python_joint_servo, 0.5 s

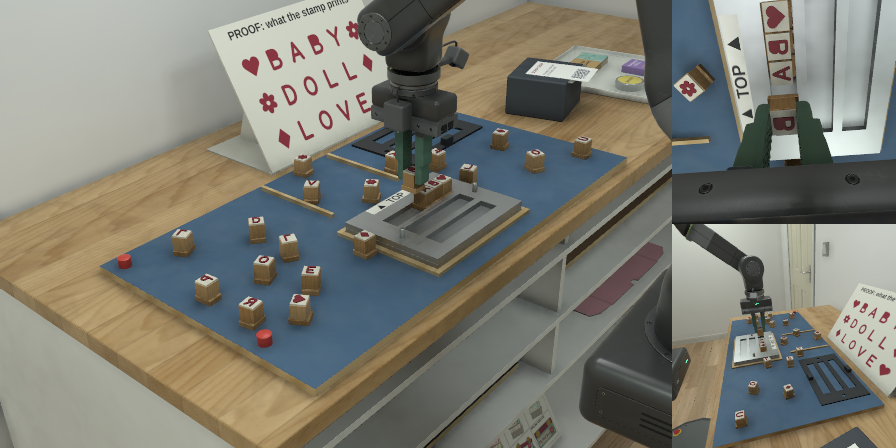R joints -6 32 98 0 51 99, 495 -18 91, 0 0 -100, -100 5 0, 19. Torso joints 459. Camera -111 864 604, 57 -67 -48, -77 -63 -4
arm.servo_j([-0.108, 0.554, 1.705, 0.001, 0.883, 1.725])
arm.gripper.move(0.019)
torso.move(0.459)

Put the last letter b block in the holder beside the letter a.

arm.servo_j([-0.103, 0.616, 1.730, 0.002, 0.796, 1.719])
arm.gripper.move(0.000)
